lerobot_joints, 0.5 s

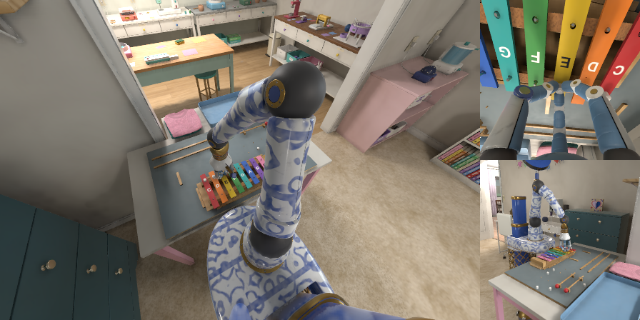R joints 41 22 47 132 -32 32 -40, 406 4 71, 7 0 -100, 35 94 3, 8, tips 0 -11 146, 9 6 146, -13 6 146. Torso joints 464. Base. Camera 6 117 720, 53 -27 -80, -46 -89 0
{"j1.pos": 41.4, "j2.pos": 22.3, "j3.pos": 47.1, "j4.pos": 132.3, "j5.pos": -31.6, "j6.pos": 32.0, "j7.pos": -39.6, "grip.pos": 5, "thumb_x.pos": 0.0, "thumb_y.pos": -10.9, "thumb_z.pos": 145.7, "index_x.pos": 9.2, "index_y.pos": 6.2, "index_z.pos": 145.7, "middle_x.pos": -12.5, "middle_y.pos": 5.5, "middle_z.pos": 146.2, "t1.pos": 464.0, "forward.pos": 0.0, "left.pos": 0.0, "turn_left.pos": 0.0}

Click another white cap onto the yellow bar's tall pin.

{"j1.pos": 41.7, "j2.pos": 22.2, "j3.pos": 47.3, "j4.pos": 132.1, "j5.pos": -31.2, "j6.pos": 32.4, "j7.pos": -40.1, "grip.pos": 10, "thumb_x.pos": 0.0, "thumb_y.pos": -14.9, "thumb_z.pos": 146.2, "index_x.pos": 12.7, "index_y.pos": 7.8, "index_z.pos": 146.6, "middle_x.pos": -14.9, "middle_y.pos": 7.3, "middle_z.pos": 146.6, "t1.pos": 464.1, "forward.pos": 0.0, "left.pos": 0.0, "turn_left.pos": 0.0}
